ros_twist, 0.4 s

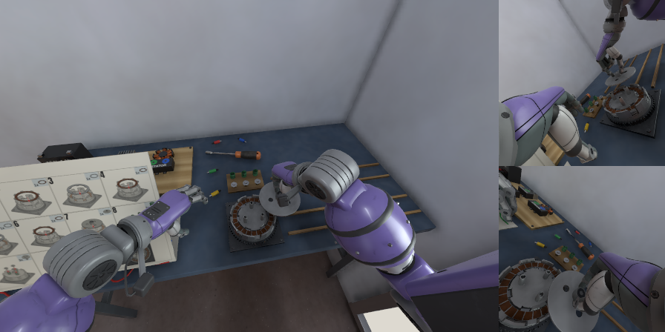R 394 -177 105, 1 -1 -100, 100 9 1, 9, tips 15 30 124, 15 63 125, 7 45 63, -10 43 56. L 383 59 113, 28 -26 -92, -67 63 -39, 70, tips 15 -4 125, 21 -89 125, 4 -89 125, -12 -90 122. Base. Camera 132 -20 539, 65 -17 -74, -25 -97 0

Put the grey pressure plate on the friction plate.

right_twist: {linear: {x: -0.028, y: 0.157, z: -0.003}, angular: {x: 0.00, y: 0.01, z: 0.68}}
right_gripper: {position: 0.000}
right_thumb: {thumb_x: 0.000, thumb_y: 0.000, thumb_z: 0.000}
right_index: {index_x: 0.000, index_y: 0.000, index_z: 0.000}
right_middle: {middle_x: 0.000, middle_y: 0.000, middle_z: 0.000}
right_ring: {ring_x: 0.000, ring_y: 0.000, ring_z: 0.000}
left_twist: {linear: {x: 0.000, y: 0.000, z: 0.000}, angular: {x: 0.00, y: 0.00, z: 0.00}}
left_gripper: {position: 0.070}
left_thumb: {thumb_x: 0.000, thumb_y: 0.000, thumb_z: 0.000}
left_index: {index_x: 0.000, index_y: 0.000, index_z: 0.000}
left_middle: {middle_x: 0.000, middle_y: 0.000, middle_z: 0.000}
left_ring: {ring_x: 0.000, ring_y: 0.000, ring_z: 0.000}
cmd_vel: {linear: {x: 0.000, y: 0.000}, angular: {z: 0.000}}
